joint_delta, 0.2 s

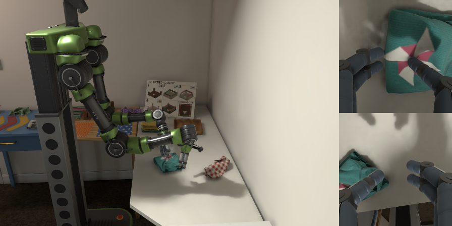R joints 5 19 88 46 -103 115, 560 -176 110, -15 10 -98, -26 -96 -6, 33, tips 0 -26 146, 12 25 147, -12 25 147. L joints -11 -2 100 44 -73 116, 478 47 33, 5 -17 -98, 31 -93 18, 36, tips 0 27 146, 12 -26 147, -12 -26 147. Torso joints 645. Base. Camera 427 -1431 914, 5 92 -38, 100 -5 0

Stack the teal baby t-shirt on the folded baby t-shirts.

R500500500500500500499t500501500i500500500m500500500 L500500489502508492501t500500500i500501500m500501500 B500500500
